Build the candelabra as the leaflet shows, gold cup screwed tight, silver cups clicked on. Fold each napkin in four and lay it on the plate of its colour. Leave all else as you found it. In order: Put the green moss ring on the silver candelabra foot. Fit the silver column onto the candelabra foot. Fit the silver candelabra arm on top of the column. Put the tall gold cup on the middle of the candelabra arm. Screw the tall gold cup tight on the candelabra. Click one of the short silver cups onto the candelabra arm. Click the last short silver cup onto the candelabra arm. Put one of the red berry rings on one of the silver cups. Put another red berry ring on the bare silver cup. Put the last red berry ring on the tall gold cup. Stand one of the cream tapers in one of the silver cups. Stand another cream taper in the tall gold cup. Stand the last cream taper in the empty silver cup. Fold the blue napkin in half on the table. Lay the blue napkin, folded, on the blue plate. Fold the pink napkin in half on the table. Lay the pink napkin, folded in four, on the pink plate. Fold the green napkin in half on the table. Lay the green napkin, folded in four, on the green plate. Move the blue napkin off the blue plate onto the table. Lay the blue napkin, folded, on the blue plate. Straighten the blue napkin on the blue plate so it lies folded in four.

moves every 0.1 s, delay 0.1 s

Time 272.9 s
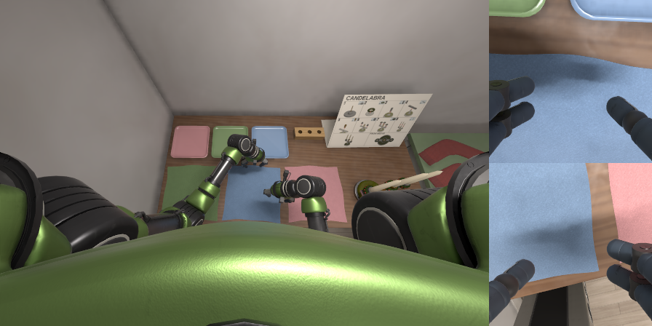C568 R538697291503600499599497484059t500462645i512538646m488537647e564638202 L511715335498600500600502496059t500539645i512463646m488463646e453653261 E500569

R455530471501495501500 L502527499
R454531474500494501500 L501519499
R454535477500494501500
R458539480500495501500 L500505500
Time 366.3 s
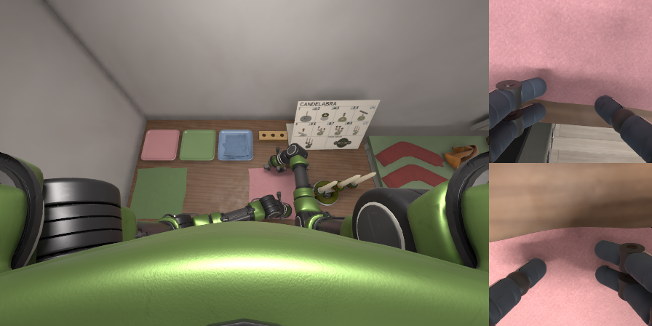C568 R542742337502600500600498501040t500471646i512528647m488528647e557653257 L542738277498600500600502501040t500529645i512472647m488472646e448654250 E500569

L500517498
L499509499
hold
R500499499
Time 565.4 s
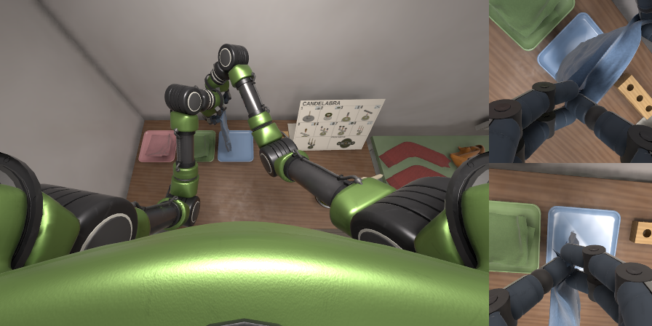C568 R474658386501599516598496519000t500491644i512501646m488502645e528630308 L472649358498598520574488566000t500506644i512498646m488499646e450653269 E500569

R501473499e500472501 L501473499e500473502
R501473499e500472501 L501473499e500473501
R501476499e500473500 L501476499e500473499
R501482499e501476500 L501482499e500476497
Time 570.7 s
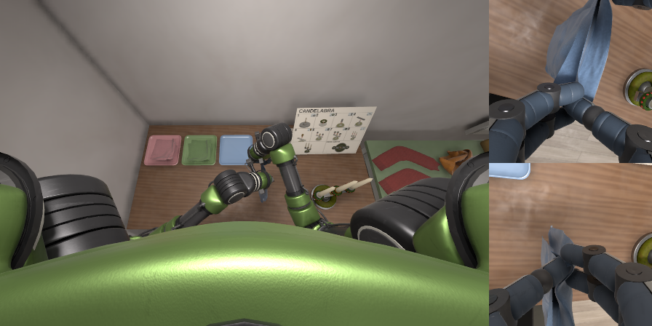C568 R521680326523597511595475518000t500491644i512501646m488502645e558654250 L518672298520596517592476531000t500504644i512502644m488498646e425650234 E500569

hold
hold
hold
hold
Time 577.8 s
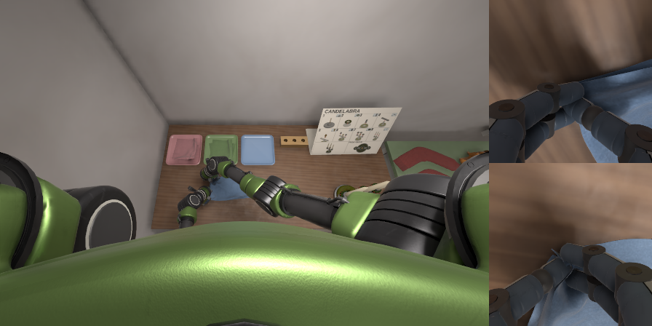C568 R457750325502600506596496527000t500491644i512501646m488502645e528643281 L450750296496600502550501587000t500503643i512502644m488499646e455644210 E500569

hold
hold
hold
hold
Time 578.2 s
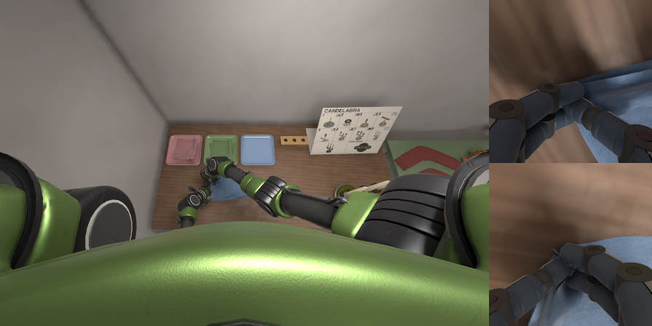C568 R454750325501600506596497527000t500491644i512501646m488502645e523643280 L448750296495600501550501587000t500503643i512502644m488499646e451644210 E500569

hold
hold
hold
hold
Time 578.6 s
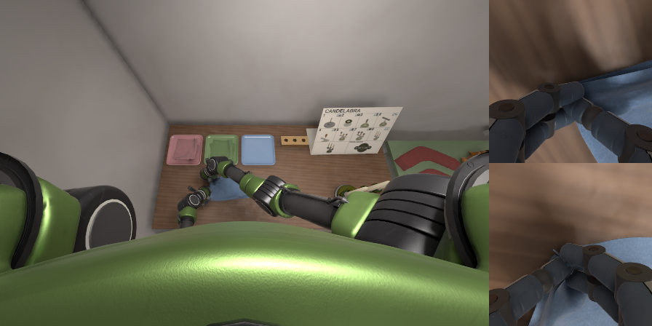C568 R455750325502600506596497527000t500491644i512501646m488502645e525643281 L449750296496600501549501587000t500503643i512502644m488499646e453644210 E500569

Rt500528483i500477486m500480489 Lt500475483i500516490m500522487
R500499499t500514491i500492493m500494495 Lt500490492i500502496m500507494
Rt500493499i500514499m500514500 Lt500512501i500483502m500486500
Rt500482501i500523500m500519501 Lt500523502i500475502m500482500
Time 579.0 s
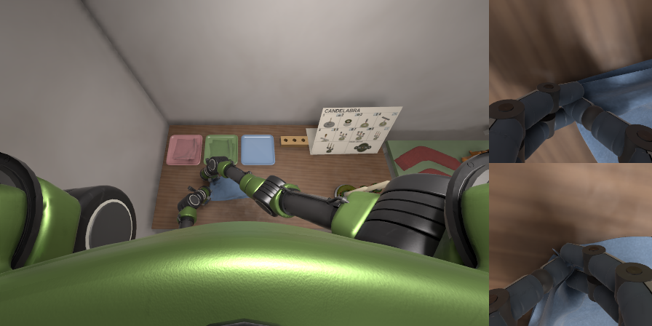C568 R454750325501600506596497527000t500491644i512501646m488503645e524643281 L448750296495600501549501587000t500503643i512501644m488498646e452644210 E500569

Rt500479502i500526501m500524502 Lt500527504i500479503m500477502
Rt500484502i500518501m500517502 L500499499t500519502i500484501m500481501
Rt500494501i500508501m500508501 Lt500507501i500493501m500490501
Ri500501500 Lt500501500i500496500m500497500
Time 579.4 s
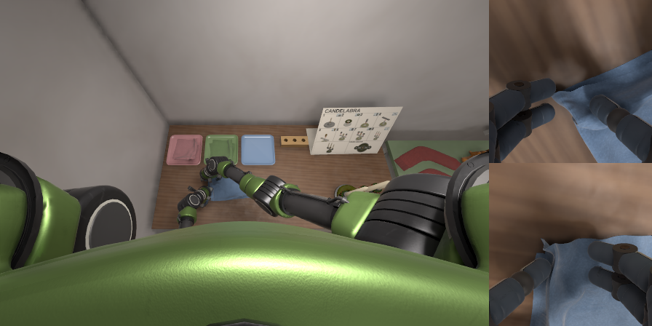C568 R455750324501600506596497527034t500473645i512525646m488524646e524643280 L448750296495600501549501587032t500527646i512478646m488477646e453644210 E500569

R500500500t500501500 Lt500498500
R499499500m500499500 L499500499
R498499499 L498499499
R497499499 L497499500
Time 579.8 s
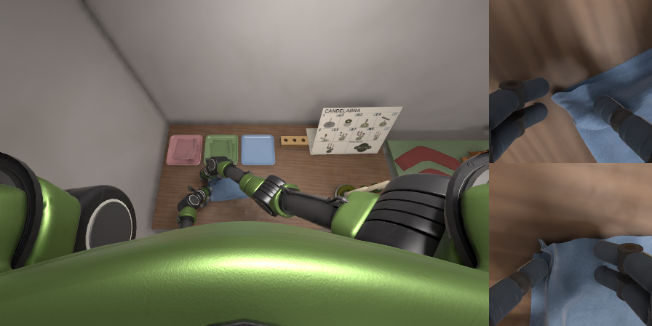C568 R454750325502600506596497527037t500472645i512526646m488526647e524643281 L448750296495600501549501587036t500527646i512474646m488474647e453644210 E500569

R496499499 L497499500
R496498500 L497499499
R496498500 L497499499
R497499499 L497499499
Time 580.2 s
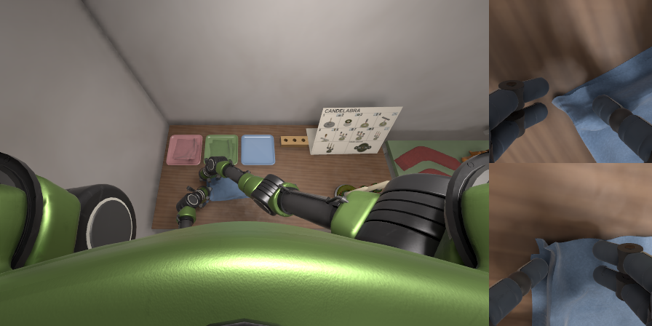C568 R453750325501600506596497527036t500473645i512526646m488526647e522642281 L447750296495600501549501587036t500527646i512474646m488474646e455644210 E500569

R497499499 L496499499
R497499499 L497499499
L497499499
R498499499
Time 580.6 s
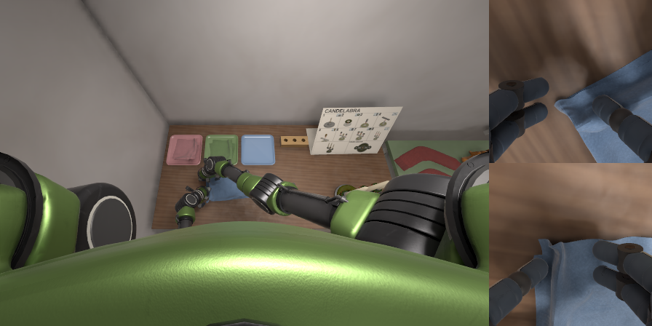C568 R452749324501600506596497527036t500473645i512526646m488526647e521641282 L446750296495600501549501587036t500527646i512474646m488474646e456644211 E500569

L499499500
hold
hold
hold
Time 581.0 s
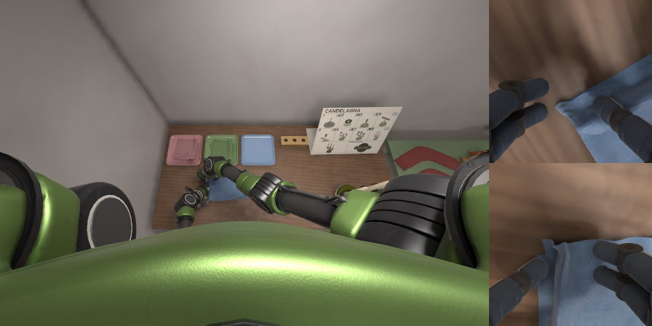C568 R451749324501600506596497527036t500473645i512526646m488526647e520641282 L445749296495600501549501587036t500527646i512474646m488474646e457645211 E500569

R503495500 L501497499
R506490500 L501493500
R512481501 L501487502499499499500
R520473501 L500481504498499498500
R530468501 L500477509498499497500
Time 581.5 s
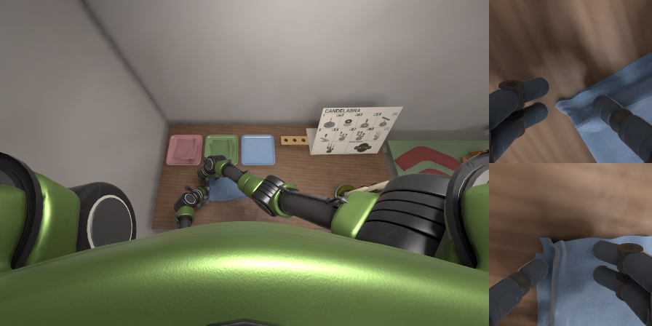C568 R453747325501600506596497528036t500473645i512526646m488526647e524643280 L445748296496600501549501587036t500527646i512474646m488474646e457644210 E500569

R540469500500501500500 L500475513
R545476500500506500500 L500476519499501498500
R547483499499511500500 L500479524499503499500
R550489498499514500500 L499482527499504500500
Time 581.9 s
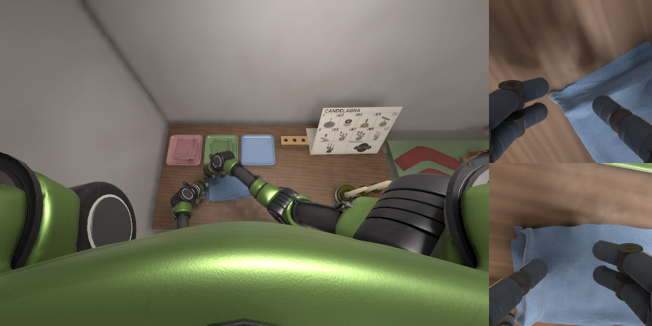C568 R461738326501600506596497527036t500473645i512526646m488526647e538650271 L445741299498600500549501587036t500527646i512474646m488474646e457645211 E500569

R553491498499514500500 L498483528499504500500
R556492498499514500500 L497484529500504500500
R557492498499514500500 L497484528500505500500
R558492497499514500500 L495486526500507500500
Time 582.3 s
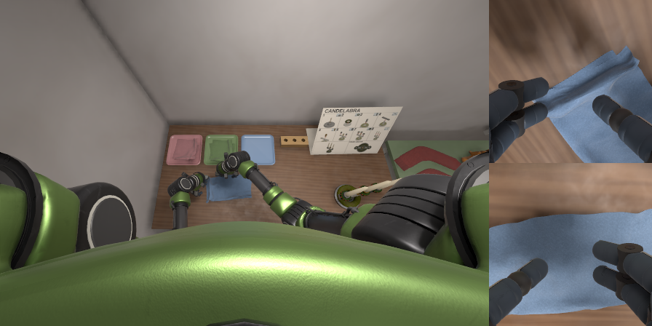C568 R480734326501600504599498511036t500473645i512526646m488526647e549653261 L444735309499600499553502585036t500527646i512474646m488474646e455647217 E500569

R558493497499514500500 L492488523500509500500
R558493497499513500500 L490490520500511500500
R558492498499513499500 L488492518500512500500
R558492498499513499500 L487492516500512500500
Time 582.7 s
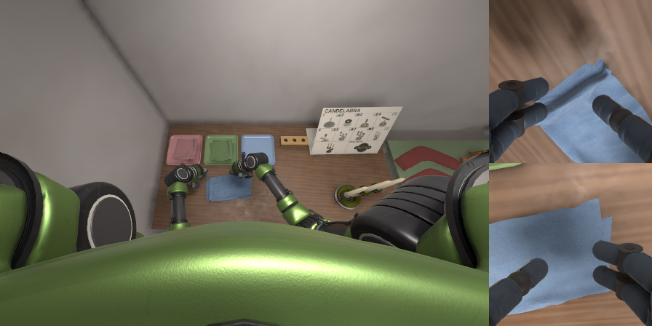C568 R499731326501600503600499495036t500473645i512526646m488526647e558654251 L441731317499600499560502580036t500527646i512474646m488474646e454650224 E500569

R557492498499514499500 L486493515500513500500
R557492497499514500500 L485493515500513500500
R557492497499513500500 L486493515500513500500
R553493498499512499500 L487494514500511500500
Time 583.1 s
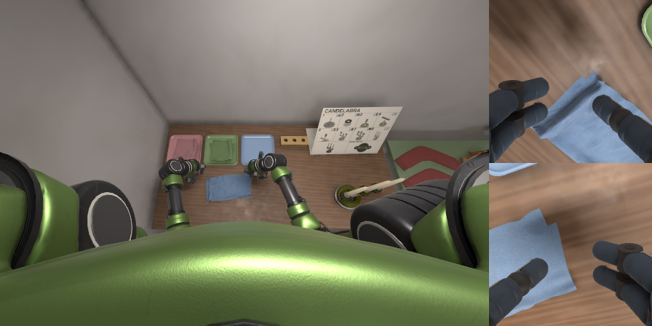C568 R517729325501600501598499480036t500473645i512526646m488526647e560653242 L436728323498600499571502570036t500527646i512474646m488474646e453652232 E500569

R547494498499511499500 L488494512500510500500
R536495498499509499500 L491496509500508500500
R525496499 L494497506
R514498499500503499500 L497498503500503500500
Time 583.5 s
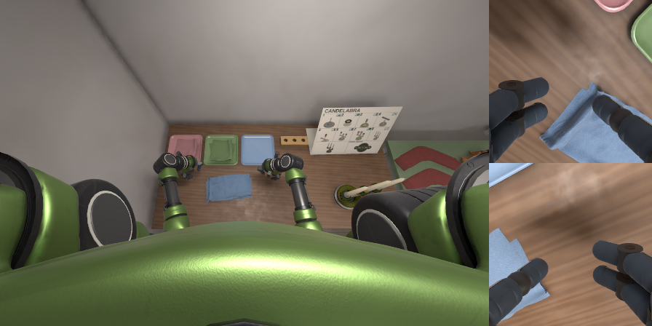C568 R533727325501600500594499467036t500473645i512526646m488526647e559652236 L432727327498600499579502561036t500527646i512474646m488474646e451653238 E500569

L498498501
hold
hold
hold
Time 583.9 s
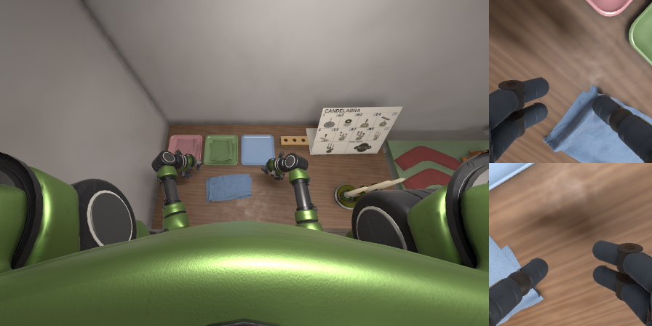C568 R537726325502600499594498465036t500473645i512526646m488526647e558652235 L431726328499600499581502559036t500527646i512474646m488474646e451653240 E500569

hold
hold
L500500499
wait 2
R497498499500499500500t500499500i500501500m500501500 L503498497t500501500i500499500m500499500
R494496500500497500500 L507497493500501500500
R486493501500494500500 L515494486500503500500
R479491502500491500500m500501500 L522491479500505500500
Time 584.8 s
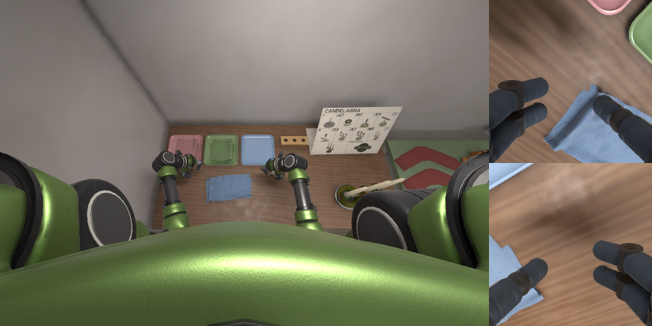C568 R536726325502600499594498466037t500472645i512527646m488526647e558652235 L432726327498600499581502559037t500528646i512474646m488474647e451653239 E500569

R472488503500488500500 L530488473500506500500
R467485504500485500500 L535487468500507500500
R464484505500484501500 L538486466500508500500
R463484505500484501500 L539486465500508499500
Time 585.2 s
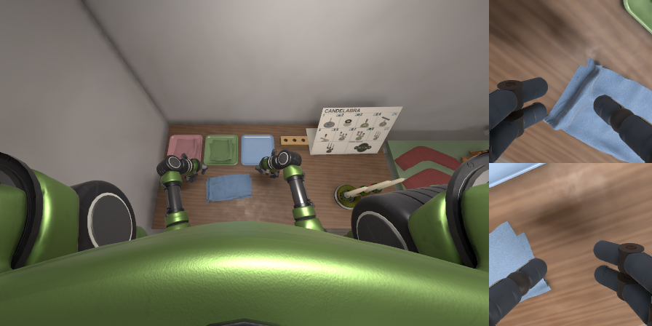C568 R528723326502600500597498477038t500472645i512527646m488527647e559653239 L441723320498600499584502554038t500528646i512473646m488473647e453651230 E500569

R464484505500484501500 L541485466500508499500
R466485503500484500500 L542485468501508499500
R468486502500484500500 L544485472502508500500
R468487501499484500500 L546485475503507501500
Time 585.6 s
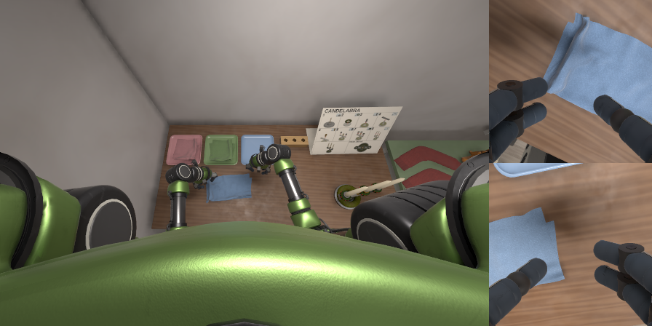C568 R516717328502600500600498495038t500472645i512527646m488527647e559653245 L454718310498600500589502546038t500528646i512473646m488473647e450648217 E500569

R466486500497485500500 L548485479504506502500
R463485499495486499500 L550485482505505502500
R462484497493486498500 L551484485505505502500
R463485496493487498500 L550485487505505502500
